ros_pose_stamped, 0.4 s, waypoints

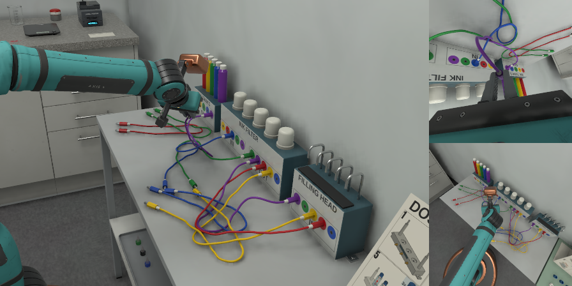R 571 271 168, 43 57 -70, -79 61 0, 13. Camera 240 -906 710, 29 84 -46, 95 -32 2
pose: {position: {x: 0.5706, y: 0.2713, z: 0.1681}, orientation: {x: -0.407, y: 0.828, z: 0.172, w: 0.345}}
gripper: {position: 0.0128}

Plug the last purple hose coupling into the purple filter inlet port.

pose: {position: {x: 0.6070, y: 0.2412, z: 0.1356}, orientation: {x: -0.184, y: 0.904, z: 0.076, w: 0.378}}
gripper: {position: 0.0003}
